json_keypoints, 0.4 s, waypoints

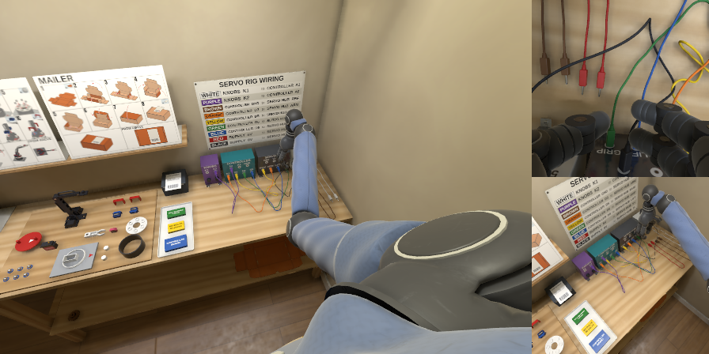R 814 -652 132, 1 1 -100, 28 96 1, 19, tips 0 -22 176, 15 20 178, -15 20 178. Base. Head -34 45. Camera 125 -53 944, 59 -39 -71, -55 -83 0
{"arm": {"points": [813.0, -653.6, 252.0, 808.2, -670.8, 131.7, 819.1, -633.7, 132.2], "thumb": [0.0, -21.6, 176.4], "index": [15.2, 19.7, 177.9], "middle": [-15.2, 19.7, 177.9]}, "base": [0.0, 0.0, 0.000], "head": [-0.586, 0.784]}

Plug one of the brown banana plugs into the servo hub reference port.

{"arm": {"points": [774.5, -740.4, 250.7, 769.8, -759.3, 130.7, 780.1, -721.8, 130.7], "thumb": [0.0, -21.4, 176.4], "index": [15.2, 20.0, 177.8], "middle": [-15.2, 19.8, 177.8]}, "head": [-0.584, 0.784]}
